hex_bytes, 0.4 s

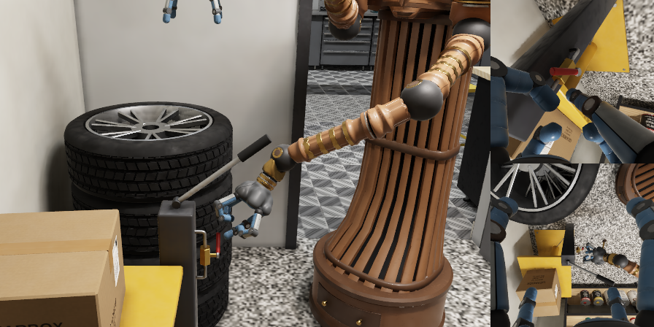R -162 132 1620, 0 100 0, 72 0 -69, 195, tips 0 -110 179, 109 0 179, 0 109 179, -109 0 179. L -37 729 1271, -58 77 -28, 69 64 34, 14, tips 0 0 179, 34 0 132, 0 -34 132, -35 0 132. Camera 1436, 1 37 93, 100 -2 0

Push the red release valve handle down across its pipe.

8008008008008008000008008008008008008008008008008008008008FA7598E6800800800EC6800800800800800800800800800800800800
